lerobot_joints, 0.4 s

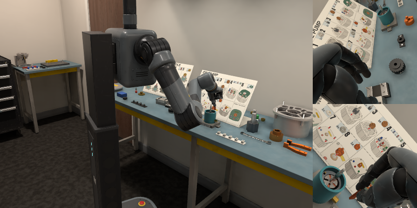R joints 9 38 -41 123 8 -57 28, 520 -84 978, 25 3 -97, 84 50 23, 0, tips 16 40 123, 24 53 125, 6 45 65, -13 42 58. L joints -34 67 27 130 91 -63 -31, 393 378 1039, 0 0 -100, -70 71 0, 35, tips 17 -21 124, 26 -72 125, 6 -72 125, -13 -41 67. Torso joints 767. Base. Camera -371 -1119 1443, 42 84 -34, 90 -44 1
{"right_j1.pos": 8.7, "right_j2.pos": 37.9, "right_j3.pos": -40.6, "right_j4.pos": 123.3, "right_j5.pos": 7.8, "right_j6.pos": -56.9, "right_j7.pos": 27.5, "right_grip.pos": 0, "right_thumb_x.pos": 15.9, "right_thumb_y.pos": 39.6, "right_thumb_z.pos": 123.5, "right_index_x.pos": 24.0, "right_index_y.pos": 53.2, "right_index_z.pos": 125.4, "right_middle_x.pos": 5.6, "right_middle_y.pos": 45.0, "right_middle_z.pos": 65.1, "right_ring_x.pos": -13.4, "right_ring_y.pos": 41.8, "right_ring_z.pos": 58.1, "left_j1.pos": -34.3, "left_j2.pos": 66.8, "left_j3.pos": 27.3, "left_j4.pos": 130.3, "left_j5.pos": 91.3, "left_j6.pos": -63.2, "left_j7.pos": -30.9, "left_grip.pos": 36, "left_thumb_x.pos": 16.7, "left_thumb_y.pos": -21.1, "left_thumb_z.pos": 123.6, "left_index_x.pos": 25.8, "left_index_y.pos": -72.5, "left_index_z.pos": 124.9, "left_middle_x.pos": 5.6, "left_middle_y.pos": -72.4, "left_middle_z.pos": 124.6, "left_ring_x.pos": -13.1, "left_ring_y.pos": -40.6, "left_ring_z.pos": 66.5, "t1.pos": 767.1, "forward.pos": 0.0, "left.pos": 0.0, "turn_left.pos": 0.0}

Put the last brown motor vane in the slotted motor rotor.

{"right_j1.pos": 10.0, "right_j2.pos": 21.2, "right_j3.pos": -49.5, "right_j4.pos": 111.9, "right_j5.pos": -17.7, "right_j6.pos": -63.8, "right_j7.pos": 41.4, "right_grip.pos": 0, "right_thumb_x.pos": 18.6, "right_thumb_y.pos": 46.7, "right_thumb_z.pos": 121.4, "right_index_x.pos": 23.0, "right_index_y.pos": 44.2, "right_index_z.pos": 122.2, "right_middle_x.pos": 5.6, "right_middle_y.pos": 45.0, "right_middle_z.pos": 65.0, "right_ring_x.pos": -13.4, "right_ring_y.pos": 42.3, "right_ring_z.pos": 58.1, "left_j1.pos": -34.3, "left_j2.pos": 66.9, "left_j3.pos": 27.3, "left_j4.pos": 130.4, "left_j5.pos": 91.2, "left_j6.pos": -63.1, "left_j7.pos": -30.7, "left_grip.pos": 36, "left_thumb_x.pos": 16.8, "left_thumb_y.pos": -21.2, "left_thumb_z.pos": 123.6, "left_index_x.pos": 26.2, "left_index_y.pos": -72.5, "left_index_z.pos": 124.9, "left_middle_x.pos": 5.6, "left_middle_y.pos": -72.5, "left_middle_z.pos": 124.5, "left_ring_x.pos": -13.3, "left_ring_y.pos": -40.8, "left_ring_z.pos": 66.6, "t1.pos": 767.1, "forward.pos": 0.0, "left.pos": 0.0, "turn_left.pos": 0.0}
